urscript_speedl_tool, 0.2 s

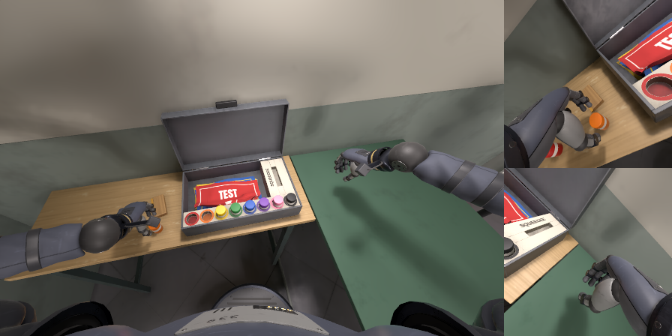R 318 528 386, 0 100 0, -36 0 93, 20, tips 15 29 124, 21 65 125, 4 64 125, -13 65 121, -28 66 109. L -343 607 241, -1 100 0, 23 0 -97, 54, tips 15 -13 124, 24 -81 126, 6 -81 125, -10 -41 65, -21 -39 60. Base. Head 0 52. Camera 676, 0 79 62, 100 0 0

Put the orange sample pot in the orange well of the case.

speedl(in_tool([0.000, 0.000, 0.000, 0.00, 0.00, 0.00]), a=5) # right
rq_move(200) # right
set_thumb([0.000, 0.000, 0.000]) # right
set_index([0.000, 0.000, 0.000]) # right
set_middle([0.000, 0.000, 0.000]) # right
set_ring([0.000, 0.000, 0.000]) # right
set_little([0.000, 0.000, 0.000]) # right
speedl(in_tool([-0.005, -0.003, 0.066, 0.00, 0.00, 0.00]), a=5) # left
rq_move(112) # left
set_thumb([0.000, 0.000, 0.000]) # left
set_index([0.000, 0.000, 0.000]) # left
set_middle([0.000, 0.000, 0.000]) # left
set_ring([0.000, 0.000, 0.000]) # left
set_little([0.000, 0.000, 0.000]) # left
set_base([0.000, 0.000, 0.00])
set_head([0.00, 0.00])
